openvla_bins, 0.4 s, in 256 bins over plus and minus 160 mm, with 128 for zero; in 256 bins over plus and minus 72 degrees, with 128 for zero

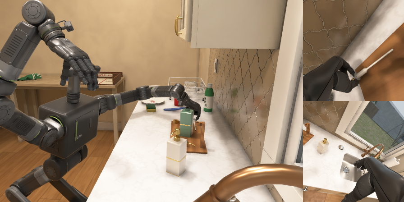R -222 -53 680, 0 96 29, 94 11 -33, 96, tips 15 -12 123, 21 106 124, 4 106 125, -13 107 122, -28 104 102. L 268 114 1407, 6 85 52, -99 1 11, 0, tips 15 -37 124, 16 -59 125, 7 -44 67, -9 -40 60, -21 -40 54. Base. Camera 546, 0 -96 -29

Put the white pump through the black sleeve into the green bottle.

128 128 128 128 128 128 255 128 128 128 128 128 128 128 128 128 128 128 128 128 128 128 128 92 117 140 134 128 0 128 128 128 128 128 128 128 128 126 127 127 127 128 127 127 128 128 128
